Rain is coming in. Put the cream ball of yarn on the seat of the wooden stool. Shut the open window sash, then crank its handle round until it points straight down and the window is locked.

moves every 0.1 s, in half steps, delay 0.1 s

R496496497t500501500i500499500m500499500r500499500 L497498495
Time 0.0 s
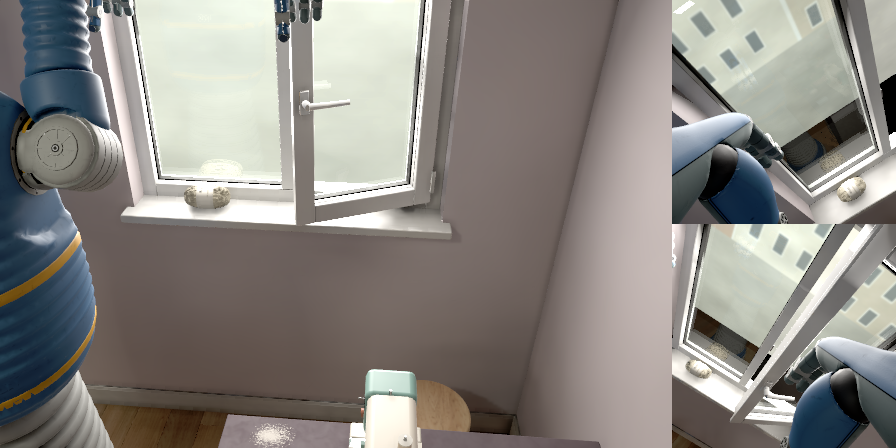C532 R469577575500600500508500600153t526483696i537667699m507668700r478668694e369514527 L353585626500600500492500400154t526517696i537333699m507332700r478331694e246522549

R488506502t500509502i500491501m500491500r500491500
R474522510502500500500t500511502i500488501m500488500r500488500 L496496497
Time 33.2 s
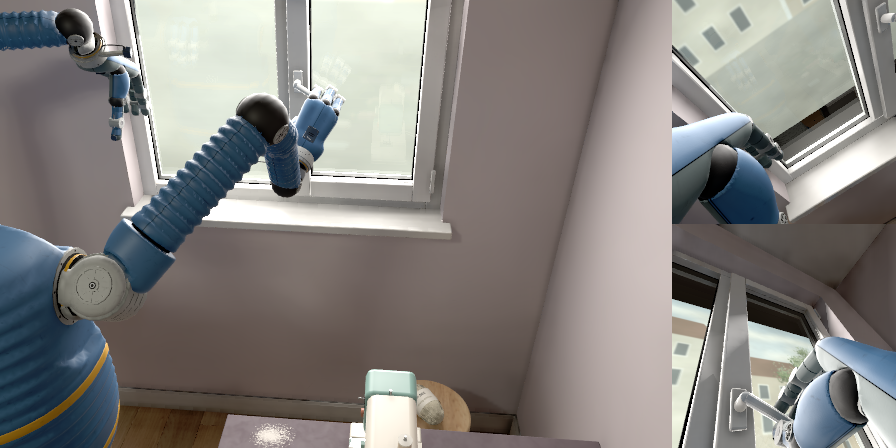C532 R478655671507499600554416495010t526563696i537598702m507599701r478598695e455615529 L353654626500600500492500400154t526517696i537333699m507332700r478331694e246591550

R442530519498490542500
R440524519498490542500
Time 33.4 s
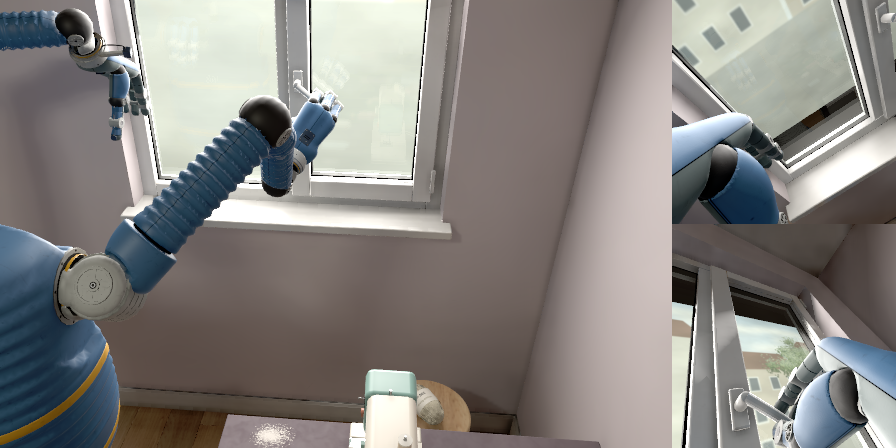C532 R476658671508499600566425494010t526563696i537599702m507599701r478598695e456616528 L353654626500600500492500400154t526517696i537333699m507332700r478331694e245591550

R438520519500490542500
R436516519500488542500
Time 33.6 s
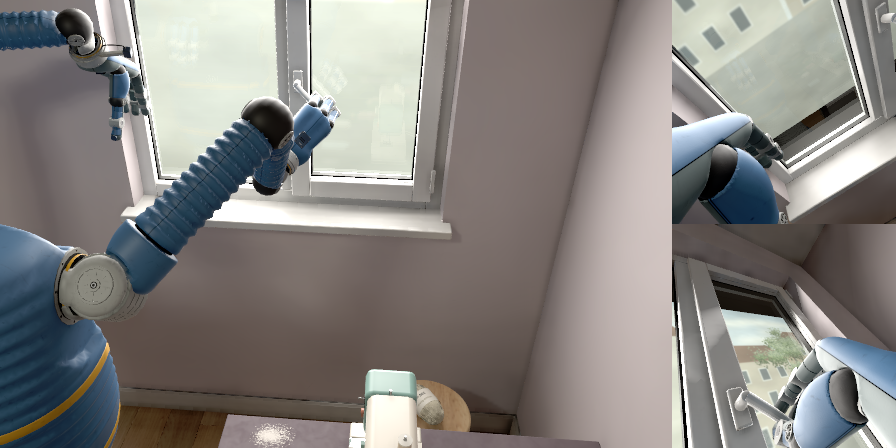C532 R474659671508499600575435493010t526563696i537599702m507600701r478598695e457616528 L353654626500600500492500400154t526517696i537333699m507332700r478331694e245591550

R434512518502488543500
R434506518502488541500
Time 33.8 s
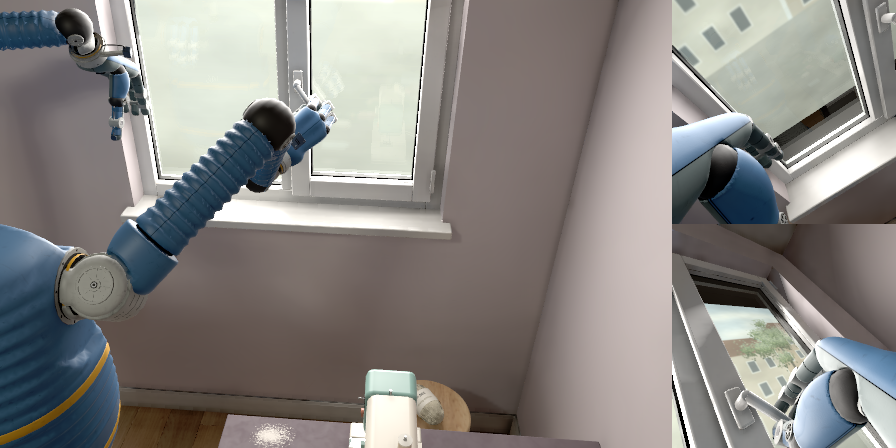C532 R472661671508499600584446493010t527563696i537600702m507600701r478598695e458617528 L353654626500600500492500400154t526517696i537333699m507332700r478331694e245591550

R432502518502488541500
R432498518502488541500
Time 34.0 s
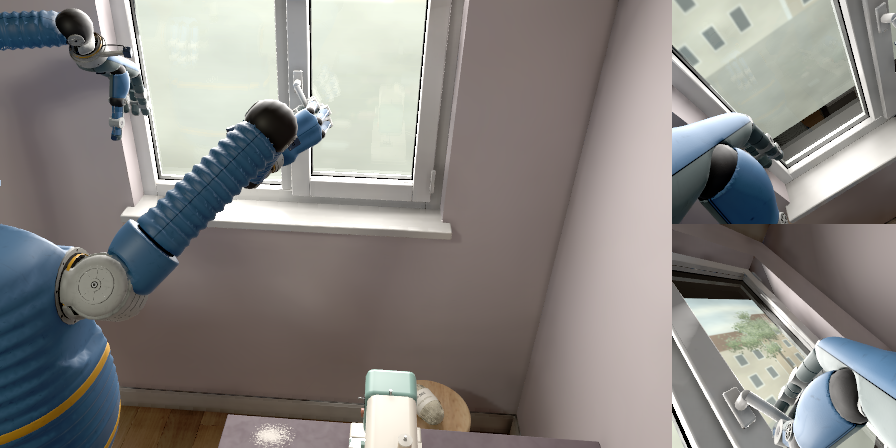C532 R470662671508499600590458492010t527564696i537600702m507600701r478598695e459617527 L353654626500600500492500400154t526517696i537333699m507332700r478331694e245591550

R432494518504488541500
R432490518504488539500
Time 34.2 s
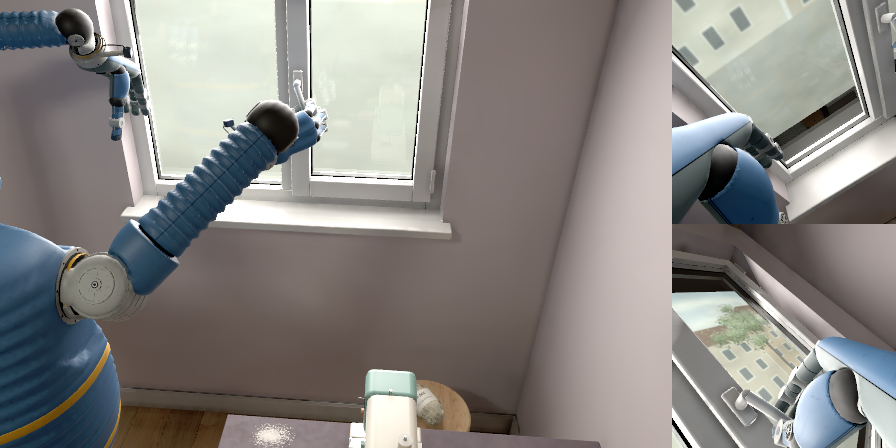C532 R467662671508499600595471492010t527564696i537600702m507600701r478598695e459617526 L353654626500600500492500400154t526517696i537333699m507332700r478331694e245591550

R434488518505488533500
R438486519504488525500
